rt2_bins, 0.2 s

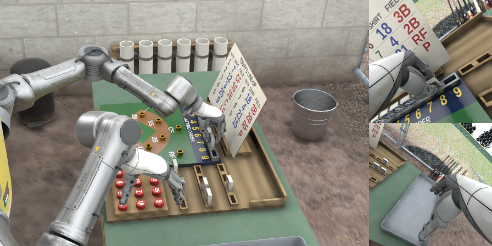R 494 -301 1189, 0 0 -100, 100 0 0, 104, tips 9 -10 133, 25 112 135, 7 113 135, -11 113 131. L 786 242 923, 6 0 -100, -100 0 -6, 7, tips 16 -38 134, 26 -61 136, 7 -61 135, -11 -47 60. Base. Camera 363 -1216 2039, 18 80 -57, 98 -18 5

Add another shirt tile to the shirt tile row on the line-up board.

0 128 128 128 128 128 128 0 128 128 128 128 128 128 128 128 128 128 128 128 129 129 124 125 133 128 255 128 128 128 128 128 128 128 128 128 128 128 128 128 128 128
